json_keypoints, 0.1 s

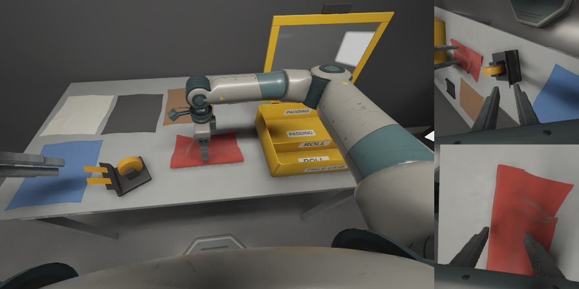R 498 7 911, -5 0 -100, 100 0 -5, 72. L 394 428 1032, 29 -55 -79, -37 70 -62, 29. Base. Head -6 54. Camera 126 -5 1459, 58 -6 -81, -10 -100 0
{"right": {"points": [504.3, 6.4, 1030.7, 451.7, 6.8, 913.4, 543.7, 6.6, 908.4]}, "left": {"points": [359.5, 494.0, 1126.7, 385.0, 445.2, 1017.3, 402.9, 411.2, 1047.6]}, "base": [0.0, 0.0, 0.000], "head": [-0.099, 0.949]}

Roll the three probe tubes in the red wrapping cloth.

{"right": {"points": [484.1, 6.6, 1011.3, 437.4, 7.1, 891.5, 529.5, 6.9, 891.1]}, "left": {"points": [359.7, 494.1, 1126.6, 385.2, 445.4, 1017.2, 403.2, 411.4, 1047.4]}, "base": [-0.1, 0.1, 0.000]}
